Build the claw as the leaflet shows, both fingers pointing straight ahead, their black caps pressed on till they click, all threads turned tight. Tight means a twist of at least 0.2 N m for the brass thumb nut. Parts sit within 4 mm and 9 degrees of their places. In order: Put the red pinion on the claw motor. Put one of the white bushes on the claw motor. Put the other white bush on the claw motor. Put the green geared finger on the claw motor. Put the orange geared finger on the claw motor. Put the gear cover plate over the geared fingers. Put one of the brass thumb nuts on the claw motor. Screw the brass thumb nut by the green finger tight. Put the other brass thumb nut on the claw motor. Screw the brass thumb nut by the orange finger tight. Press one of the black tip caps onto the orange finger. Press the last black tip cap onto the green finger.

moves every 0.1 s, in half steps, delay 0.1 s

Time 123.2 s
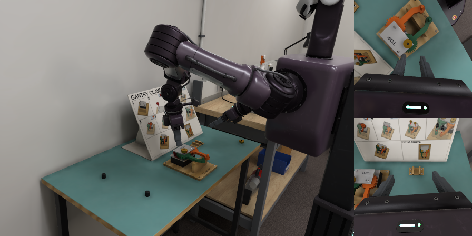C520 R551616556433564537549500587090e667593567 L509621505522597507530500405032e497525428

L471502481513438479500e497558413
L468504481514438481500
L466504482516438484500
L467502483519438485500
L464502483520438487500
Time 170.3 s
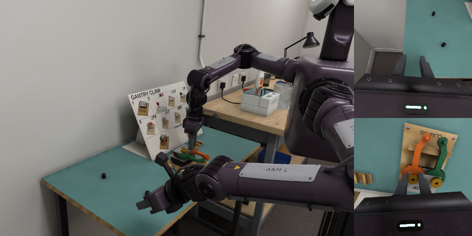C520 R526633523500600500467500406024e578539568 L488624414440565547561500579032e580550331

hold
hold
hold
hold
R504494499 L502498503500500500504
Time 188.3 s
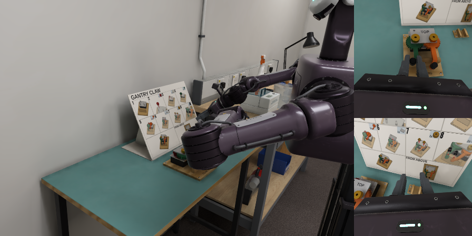C520 R533615568426564522528500596031e654552583 L533626501446566551569501572015e525572400

L514506507500502500500
hold
hold
hold
hold
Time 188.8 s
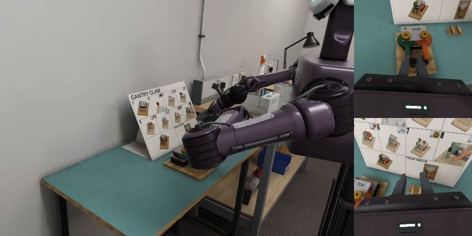C520 R533615568426564522528500596031e654552583 L535627502446567552570502571015e525573402

L502498499
L502500499
L503502498
L503506498
L502508499
L502510499
L502508499
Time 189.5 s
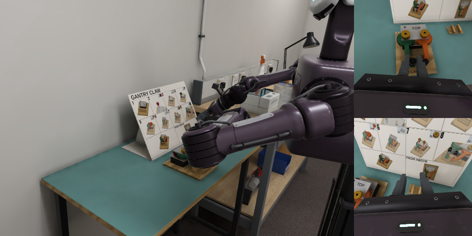C520 R533615568426564522528500596031e654552583 L535629503446567552570502571015e525571402

L502508496
L502510496
L501510497
L502510499
L502510496
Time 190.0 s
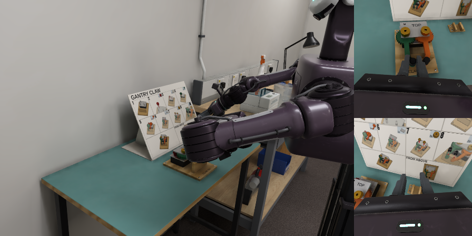C520 R533615568426564522528500596031e654552583 L535632503446566552570502571015e524568403

L502514496
hold
L501500497500500500500
L501500497499500498500
hold
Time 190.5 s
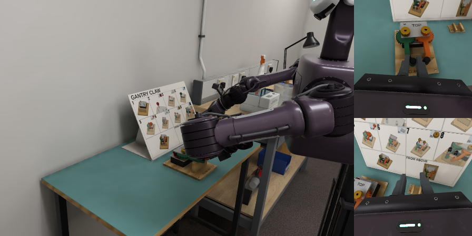C520 R533616568426564522528500596031e654552583 L535632503446565553570502571015e524568403

hold
hold
hold
L502498496499502498500
L502498496499500498510
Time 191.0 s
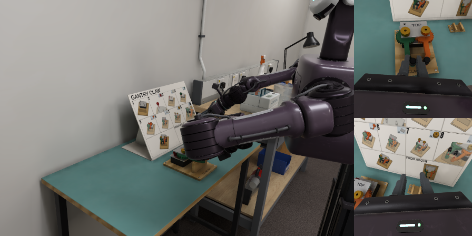C520 R533615568426564522528500596031e654552583 L535632503446566552570501571015e524568403

L503498498500500500507
hold
hold
L501494497
L501480497
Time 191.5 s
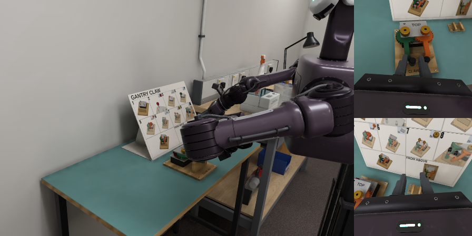C520 R533615568426564522528500596031e654552583 L536632502446566552571502571022e524568403

L501464497500500500528
L491446487
L475438471
L451466441
L430498417
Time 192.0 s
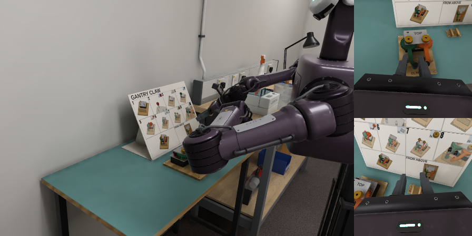C520 R533615568426564522528500596031e654552583 L532620498447566553571501570039e526571392

L420508407503500501500
L423508407506500501500
L429508415
L439508428
L454508446
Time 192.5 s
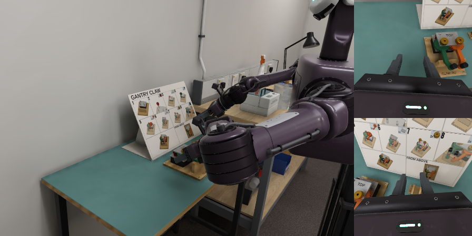C520 R533615568426564522528500596031e654552583 L511623475446565553571501571050e536557360

L468506464
L485502481
L497500492
hold
hold
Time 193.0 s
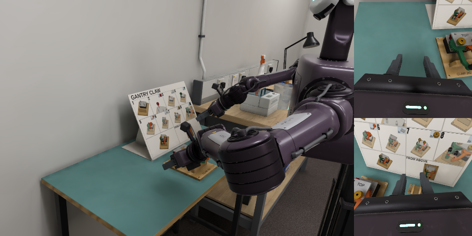C520 R533615568426564522528500596031e654552583 L505624468446565553571500571050e540556355

hold
hold
hold
hold
hold
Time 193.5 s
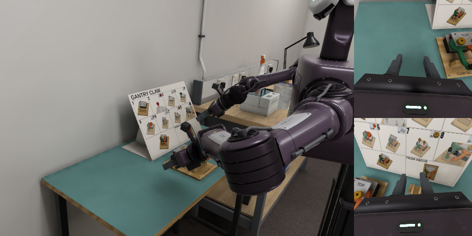C520 R533615568426564522528500596031e654552583 L505624468446565553571501571050e540556355

hold
hold
hold
hold
hold
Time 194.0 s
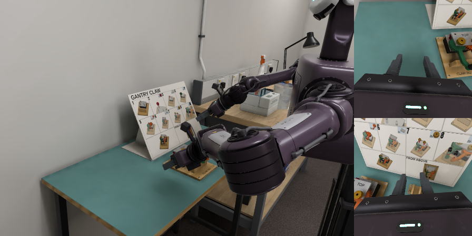C520 R533615568426564522528500596031e654552583 L505624468446565553571501571050e540556355

done
